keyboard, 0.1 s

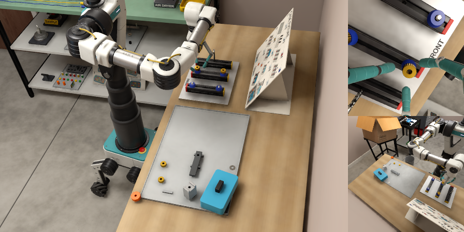R -9 1293 1549, 0 100 1, -95 0 31, 47, tips 0 -28 199, 32 13 200, -24 14 199. Base. Camera 1375, -7 72 69, 100 9 0

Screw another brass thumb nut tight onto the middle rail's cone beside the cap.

> r6 s1 z15 index -8 -2 0
